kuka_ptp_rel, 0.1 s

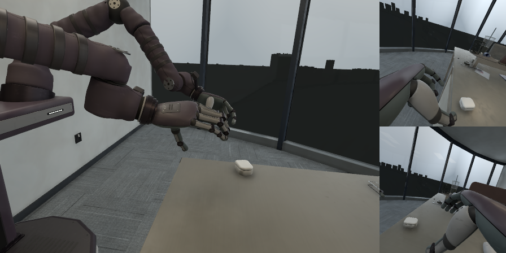R joints 41 68 63 101 18 -34 -68, 743 -61 155, 48 43 -77, 86 -5 51, 95, tips 15 -13 140, 21 97 141, 4 97 141, -12 98 136, -27 100 121. L joints 8 51 -2 92 -34 -22 65, 794 207 131, 36 -68 -64, -88 -47 1, 44, tips 15 0 140, 15 -84 141, 6 -35 80, -9 -33 70, -22 -32 63. Torso joints 529. Camera 783 -581 343, -14 95 -29, 99 15 3

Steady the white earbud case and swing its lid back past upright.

R: PTP_REL {A1 -2.75, A2 0.34, A3 -1.87, A4 -2.79, A5 0.45, A6 1.91, A7 -2.15}
R: GRIP(94.4)
L: PTP_REL {A1 -0.97, A2 2.34, A3 -0.23, A4 -3.45, A5 -0.11, A6 2.39, A7 0.14}
